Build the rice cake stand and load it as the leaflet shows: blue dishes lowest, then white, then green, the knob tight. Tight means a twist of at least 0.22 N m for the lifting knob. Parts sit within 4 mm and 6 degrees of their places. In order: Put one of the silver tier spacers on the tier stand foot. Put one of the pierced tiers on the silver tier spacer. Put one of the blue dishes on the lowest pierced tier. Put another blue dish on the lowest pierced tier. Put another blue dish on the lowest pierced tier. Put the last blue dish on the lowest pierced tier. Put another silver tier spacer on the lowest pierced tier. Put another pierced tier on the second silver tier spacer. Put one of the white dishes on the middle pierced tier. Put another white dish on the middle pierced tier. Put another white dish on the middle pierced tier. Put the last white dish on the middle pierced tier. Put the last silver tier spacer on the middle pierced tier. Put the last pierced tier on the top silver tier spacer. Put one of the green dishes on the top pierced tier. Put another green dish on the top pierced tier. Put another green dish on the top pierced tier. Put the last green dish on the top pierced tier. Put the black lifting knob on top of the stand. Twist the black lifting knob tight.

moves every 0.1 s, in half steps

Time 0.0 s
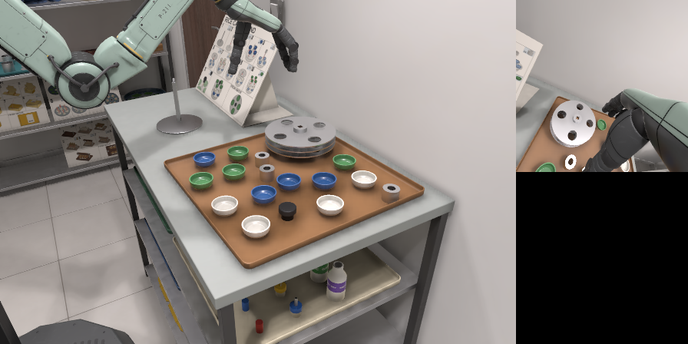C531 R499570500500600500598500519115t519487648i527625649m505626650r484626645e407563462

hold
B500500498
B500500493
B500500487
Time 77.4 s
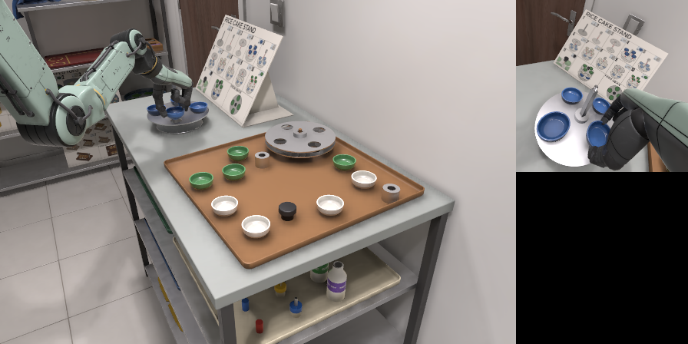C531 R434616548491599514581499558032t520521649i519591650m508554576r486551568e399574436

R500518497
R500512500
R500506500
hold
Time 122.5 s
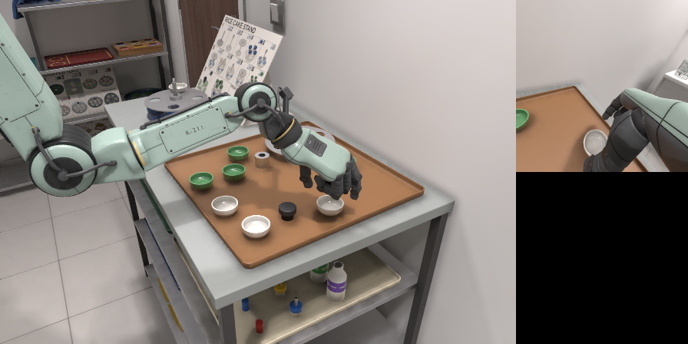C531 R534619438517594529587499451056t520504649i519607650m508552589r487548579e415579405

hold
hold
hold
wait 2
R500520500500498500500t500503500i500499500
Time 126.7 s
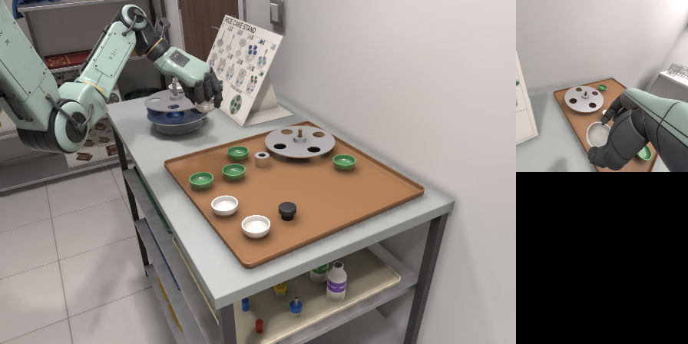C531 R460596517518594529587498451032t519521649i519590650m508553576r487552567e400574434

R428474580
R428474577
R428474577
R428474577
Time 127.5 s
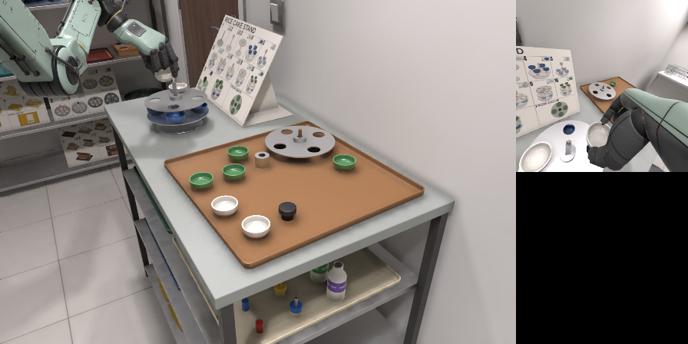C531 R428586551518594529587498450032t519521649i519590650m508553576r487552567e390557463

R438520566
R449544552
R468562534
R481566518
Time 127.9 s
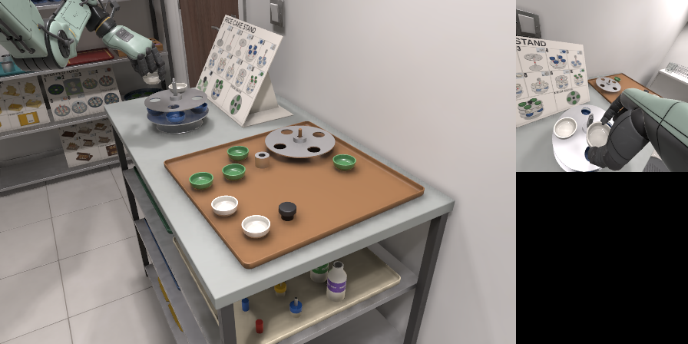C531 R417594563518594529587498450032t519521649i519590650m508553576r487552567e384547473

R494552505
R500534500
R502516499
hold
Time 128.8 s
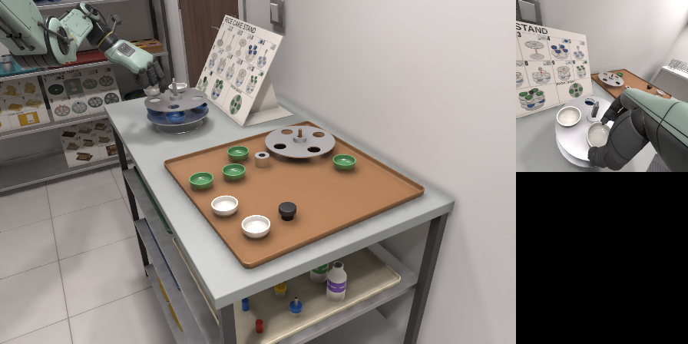C531 R416603564518594529587499451032t519521649i519590650m508553576r487552567e384546473

R500510497
R500520497
R500522497
R502516499
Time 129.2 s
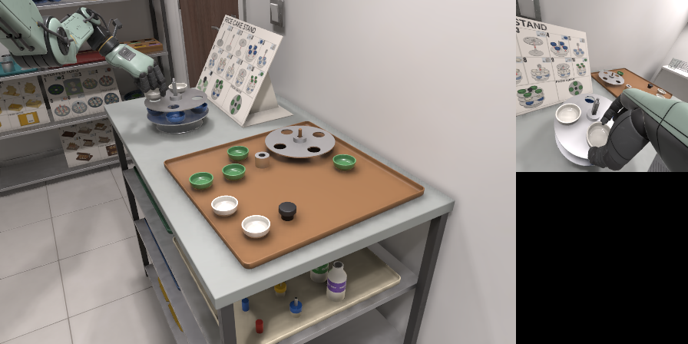C531 R416606564518594529587499451032t519521649i519590650m508553576r487552567e384546473

hold
R500500500
hold
hold
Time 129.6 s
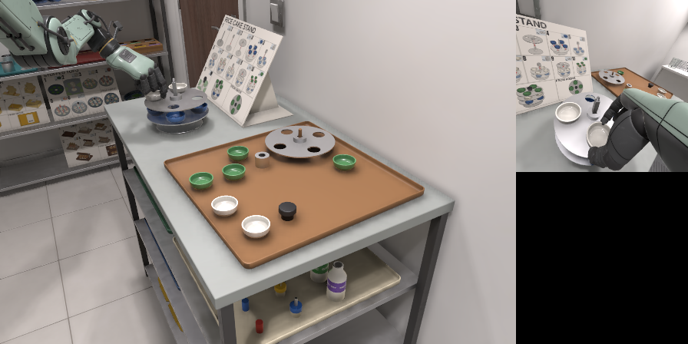C531 R416607564518594529587499451032t519521649i519590650m508553576r487552567e384546473

R500502500t501514498i502487498
Rt500505500i500496500
Rt500499500i500501500
hold
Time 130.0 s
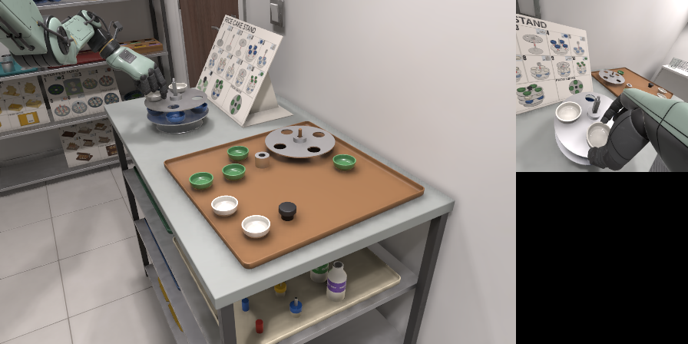C531 R416607564518594529587499451034t519520649i519592650m508553576r487552567e384546474

Rt500499500
Ri500501500
Rt500497500i500503500
R500492497t500497500i500504500
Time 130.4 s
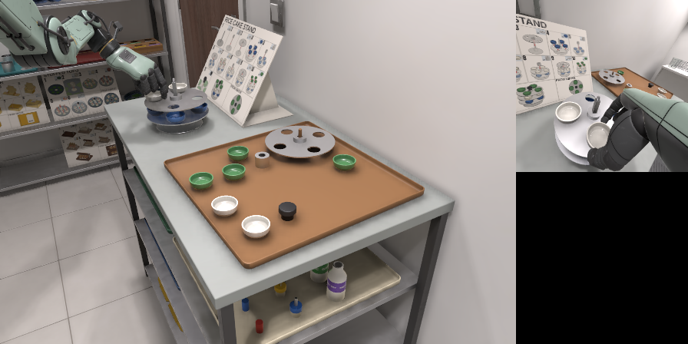C531 R416607564518594529587499451037t519518649i519594650m508553576r487552567e384546474

R500476497t500494500i500506500m500499505r500498505
R508468488500498500500t500492500i500508500m500500507r500497508
R519472469500496500500t500490500i500510500m500500507r500497509
R526480453500494500500t500491500i500509500m500500507r500499507
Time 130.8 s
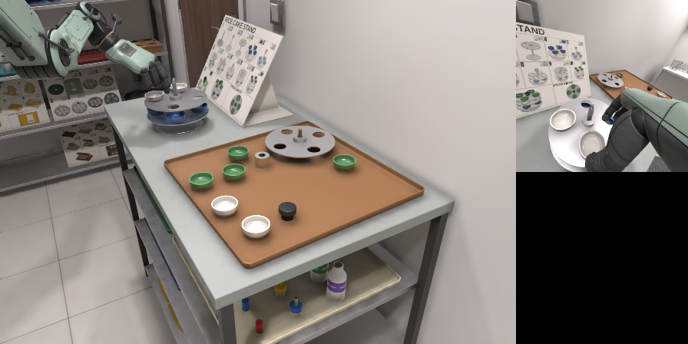C531 R418601560517594530588499453051t519508649i519604650m508553583r487549575e385551469

R531484443500492500500m500499506r500499505
R535488435500492500500t500498500
R538492430500492500500m500500503
R545494422499490498500r500500501
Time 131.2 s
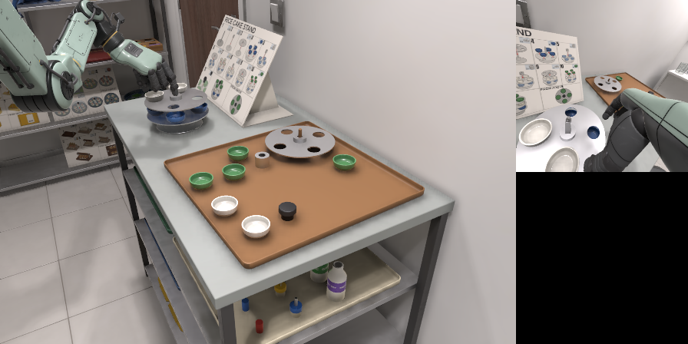C531 R426598545514594531591500459056t519505649i519608650m508552589r487548579e389564454

R548494414499486498500
R553494407500486500500
R554494404500486500500
R554494404499484498500
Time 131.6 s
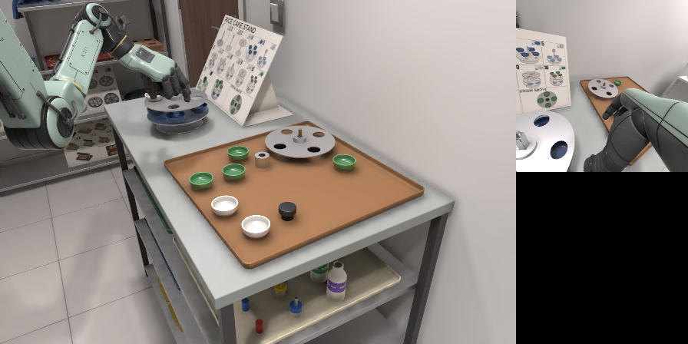C531 R437597525510594533595500470056t519505649i519608650m508552590r487548580e393574434

R552494406499484498500
R552494406499484498500
R552492406499484498500
R554492404502484499500
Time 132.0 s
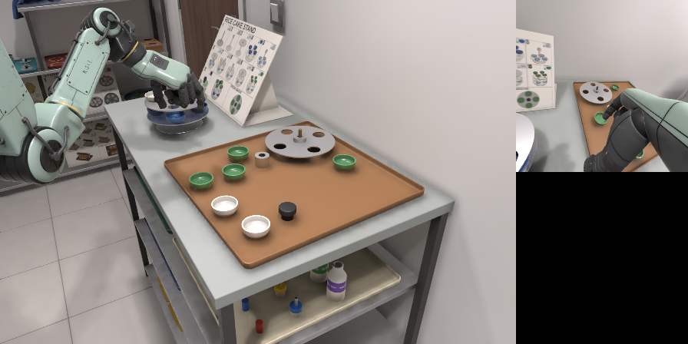C531 R448595504506594534599500483056t519505649i519608650m508552590r487548580e395580414

R553492407502482499500
R552494409499482498500
R550494410499484498500
R547494415499486498500
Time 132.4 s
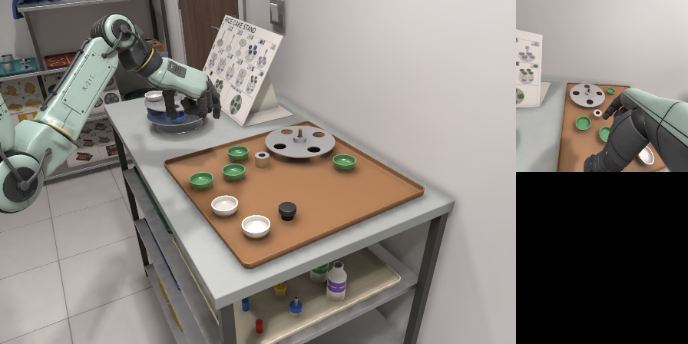C531 R460593484501594534600500497056t519505649i519608650m508552590r487548580e391582397

R543494420499486498500
R542494425499486498500
R540494429502488499500
R540494431502488499500
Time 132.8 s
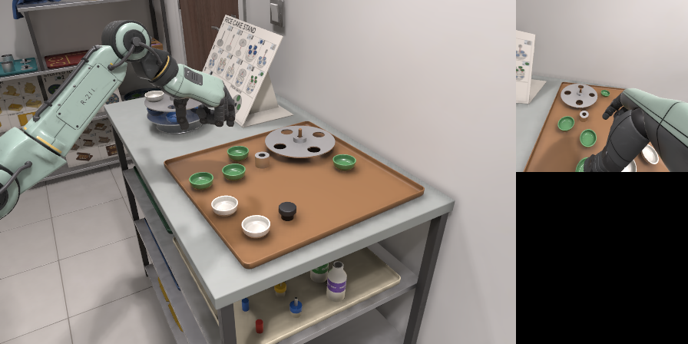C531 R469592468497594535600500508056t519505649i519608650m508552590r487548580e385582391

R538494430499488498500
R538494433499488498500
R536496434499488498500
R538494433499488498500
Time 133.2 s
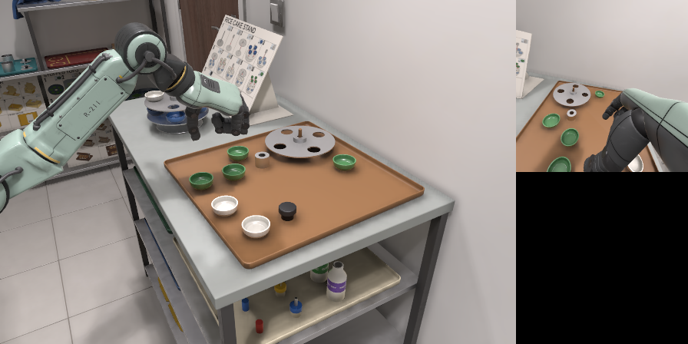C531 R477591453495594534598499518056t519505649i519608650m508552590r487548580e383582392

R541494430498488501500
R541496427498488501500
R543500423499488498500
R545506422499488498500
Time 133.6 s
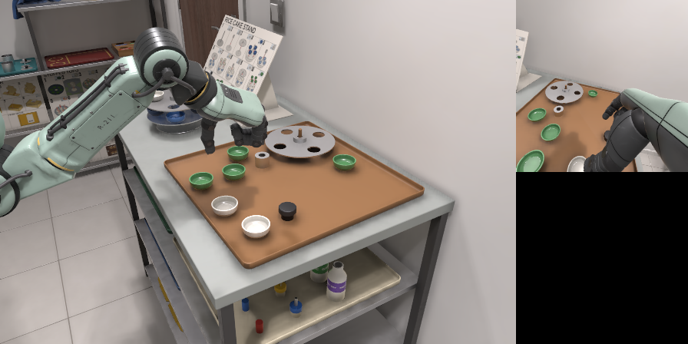C531 R486590436491594534596499528056t519505649i519608650m508552590r487548580e388582396

R542528425498488501500
R538552430498486501500
R529576447499486498500
R519592469499488498500
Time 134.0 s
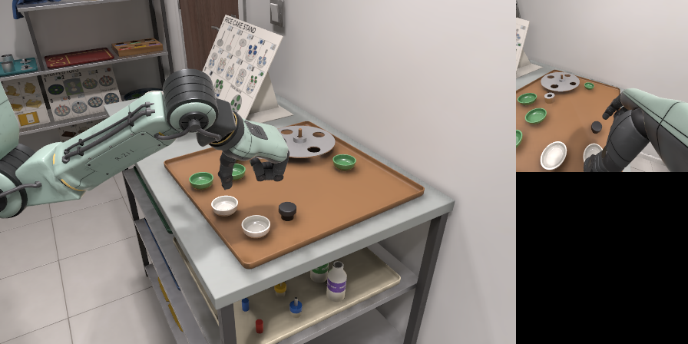C531 R493603423487594533593499538056t519505649i519608650m508552590r487548580e394582396

R507590486497490500500
R500578497497492500500
R500558500499496498500
R500538500500498500500
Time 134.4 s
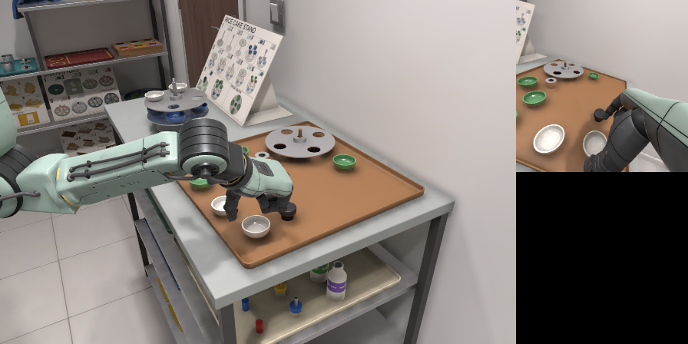C531 R494619422486594532590499543056t519505649i519608650m508552590r487548580e393582396

R500520500
hold
R498500501
hold
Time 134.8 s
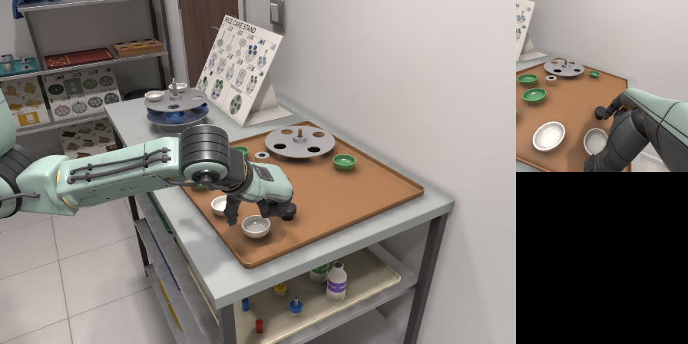C531 R494620422485594531590500543056t519505649i519608650m508552590r487548580e393582396

hold
hold
hold
R500516500499500498500t500502500i500497500
R500534500t500506500i500494500
